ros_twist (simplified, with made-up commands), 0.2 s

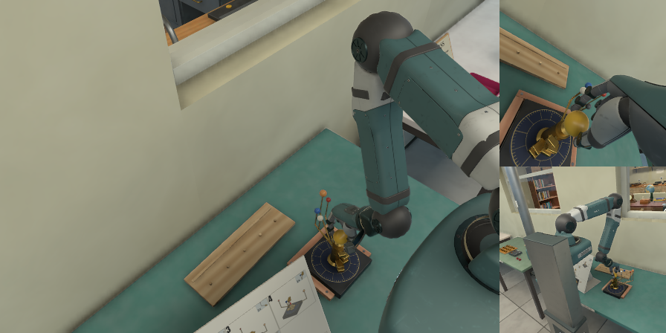R 358 -95 151, 0 0 -100, 94 -35 0, 13, tips 1 26 125, 30 65 125, 7 44 71. Base. Camera 94 458 1062, 49 -46 -74, -71 -71 -3

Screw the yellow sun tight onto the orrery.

twist: {linear: {x: 0.000, y: 0.000, z: 0.000}, angular: {x: 0.00, y: 0.00, z: 0.00}}
gripper: {position: 0.002}
thumb: {thumb_x: 0.021, thumb_y: -0.007, thumb_z: -0.006}
index: {index_x: -0.020, index_y: 0.008, index_z: -0.001}
middle: {middle_x: 0.000, middle_y: 0.000, middle_z: 0.000}
cmd_vel: {linear: {x: 0.000, y: 0.000}, angular: {z: 0.00}}
